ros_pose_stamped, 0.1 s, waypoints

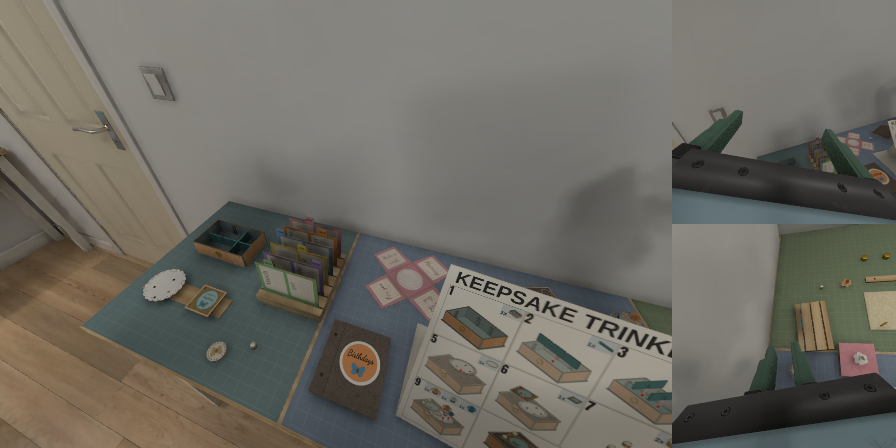R 474 -655 246, -5 -66 -75, -100 7 0, 21. L 339 432 551, 87 -48 -7, -47 -79 -39, 110. Base. Head 2 41. Camera 184 3 550, 75 3 -66, 4 -100 0
right_pose: {position: {x: 0.4736, y: -0.6545, z: 0.2463}, orientation: {x: 0.639, y: -0.684, z: 0.239, w: 0.258}}
right_gripper: {position: 0.0206}
left_pose: {position: {x: 0.3387, y: 0.4324, z: 0.5507}, orientation: {x: 0.656, y: -0.320, z: 0.682, w: 0.036}}
left_gripper: {position: 0.1100}
base: {forward: 0.0000, left: 0.0000, turn_left: 0.000}
head: {pan: 0.038, tilt: 0.721}

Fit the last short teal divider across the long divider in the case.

right_pose: {position: {x: 0.4736, y: -0.6546, z: 0.2466}, orientation: {x: 0.639, y: -0.684, z: 0.241, w: 0.257}}
left_pose: {position: {x: 0.3382, y: 0.4325, z: 0.5498}, orientation: {x: 0.658, y: -0.320, z: 0.681, w: 0.036}}
base: {forward: 0.0040, left: -0.0522, turn_left: -0.026}
